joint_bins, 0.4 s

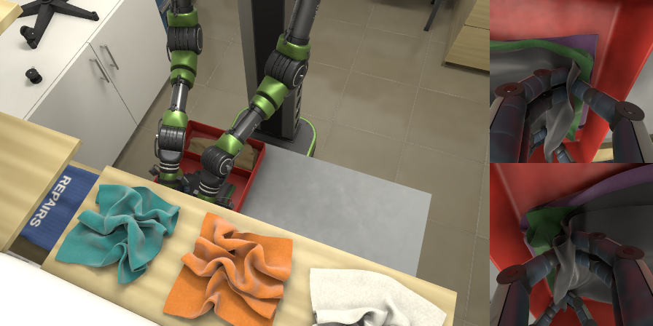R joints -17 16 67 -13 -35 -152, 640 -47 53, 15 14 -98, -99 1 -15, 0, tips 0 -9 143, 12 8 145, -12 8 145. L joints -16 20 63 -14 -34 -152, 665 62 57, 16 -12 -98, 99 3 15, 0, tips 0 7 143, 12 -11 145, -12 -9 145. Torso joints 747. Base. Camera 973 423 1183, -42 -25 -88, -39 92 -8

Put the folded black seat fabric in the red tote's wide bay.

129 134 120 133 123 123 1 128 125 129 128 131 129 128 131 129 128 129 124 127 130 129 0 128 131 130 128 127 129 128 125 129 128 128 128 128
